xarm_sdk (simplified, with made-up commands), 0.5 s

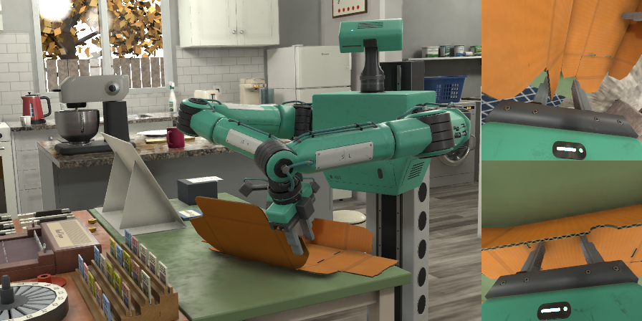R 497 -16 16, 21 0 -98, -1 100 0, 66. L 694 178 91, -43 0 -90, -90 -2 43, 39. Base. Camera 1717 888 457, -75 -64 -15, -65 76 -4
right.set_servo_cartesian([497.2, -16.1, 16.3, 179.9, 12.0, -179.2])
right.set_gripper_position(510)
left.set_servo_cartesian([694.4, 177.7, 90.6, 154.6, 0.2, -89.0])
left.set_gripper_position(300)
base.move(0.0, 0.0, 0.0)

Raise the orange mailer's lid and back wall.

right.set_servo_cartesian([500.0, -17.2, -2.3, 179.6, 11.9, -180.1])
right.set_gripper_position(511)
left.set_servo_cartesian([695.4, 177.6, 89.8, 154.5, 0.3, -89.0])
left.set_gripper_position(224)
base.move(0.1, 0.0, 0.0)
